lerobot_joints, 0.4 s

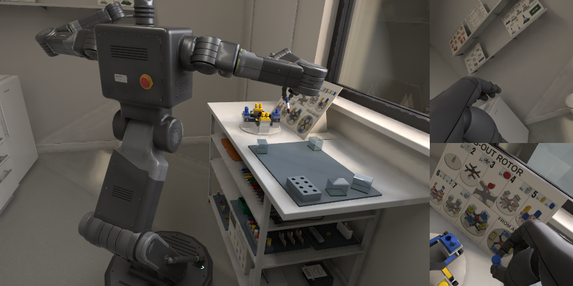R joints 59 70 -58 104 49 -73 79, 512 -411 1033, 13 17 -98, 76 -65 -1, 4, tips 15 33 124, 16 59 125, 7 45 63, -10 42 56, -22 42 51. L joints 57 83 -28 132 29 -111 71, 377 500 1273, 33 47 -82, -47 -67 -57, 96, tips 15 12 123, 21 -106 124, 4 -106 125, -13 -107 122, -28 -104 102. Torso joints 377. Base. Camera -824 -607 1367, 84 35 -41, 40 -91 4
{"right_j1.pos": 59.3, "right_j2.pos": 69.6, "right_j3.pos": -58.3, "right_j4.pos": 103.6, "right_j5.pos": 48.7, "right_j6.pos": -73.4, "right_j7.pos": 79.1, "right_grip.pos": 4, "right_thumb_x.pos": 15.4, "right_thumb_y.pos": 33.4, "right_thumb_z.pos": 124.1, "right_index_x.pos": 15.7, "right_index_y.pos": 59.0, "right_index_z.pos": 125.0, "right_middle_x.pos": 6.7, "right_middle_y.pos": 45.4, "right_middle_z.pos": 62.7, "right_ring_x.pos": -10.1, "right_ring_y.pos": 42.4, "right_ring_z.pos": 56.0, "right_little_x.pos": -21.9, "right_little_y.pos": 41.8, "right_little_z.pos": 50.9, "left_j1.pos": 57.0, "left_j2.pos": 82.8, "left_j3.pos": -28.1, "left_j4.pos": 131.8, "left_j5.pos": 28.5, "left_j6.pos": -111.0, "left_j7.pos": 70.6, "left_grip.pos": 100, "left_thumb_x.pos": 15.1, "left_thumb_y.pos": 12.0, "left_thumb_z.pos": 123.1, "left_index_x.pos": 21.1, "left_index_y.pos": -105.7, "left_index_z.pos": 124.2, "left_middle_x.pos": 4.0, "left_middle_y.pos": -106.2, "left_middle_z.pos": 125.3, "left_ring_x.pos": -12.5, "left_ring_y.pos": -106.9, "left_ring_z.pos": 121.5, "left_little_x.pos": -28.1, "left_little_y.pos": -104.4, "left_little_z.pos": 102.2, "t1.pos": 376.6, "forward.pos": 0.0, "left.pos": 0.0, "turn_left.pos": 0.0}

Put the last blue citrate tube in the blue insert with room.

{"right_j1.pos": 55.9, "right_j2.pos": 60.5, "right_j3.pos": -56.3, "right_j4.pos": 94.3, "right_j5.pos": 41.7, "right_j6.pos": -56.2, "right_j7.pos": 95.6, "right_grip.pos": 0, "right_thumb_x.pos": 16.2, "right_thumb_y.pos": 46.9, "right_thumb_z.pos": 119.4, "right_index_x.pos": 17.7, "right_index_y.pos": 46.8, "right_index_z.pos": 120.7, "right_middle_x.pos": 6.7, "right_middle_y.pos": 45.4, "right_middle_z.pos": 62.6, "right_ring_x.pos": -10.2, "right_ring_y.pos": 42.6, "right_ring_z.pos": 55.7, "right_little_x.pos": -21.4, "right_little_y.pos": 41.3, "right_little_z.pos": 51.6, "left_j1.pos": 57.1, "left_j2.pos": 82.7, "left_j3.pos": -28.1, "left_j4.pos": 131.7, "left_j5.pos": 28.5, "left_j6.pos": -111.1, "left_j7.pos": 70.5, "left_grip.pos": 100, "left_thumb_x.pos": 15.1, "left_thumb_y.pos": 12.0, "left_thumb_z.pos": 123.1, "left_index_x.pos": 21.1, "left_index_y.pos": -105.7, "left_index_z.pos": 124.2, "left_middle_x.pos": 4.0, "left_middle_y.pos": -106.2, "left_middle_z.pos": 125.3, "left_ring_x.pos": -12.5, "left_ring_y.pos": -106.9, "left_ring_z.pos": 121.5, "left_little_x.pos": -28.1, "left_little_y.pos": -104.4, "left_little_z.pos": 102.2, "t1.pos": 376.1, "forward.pos": 0.0, "left.pos": 0.0, "turn_left.pos": 0.0}
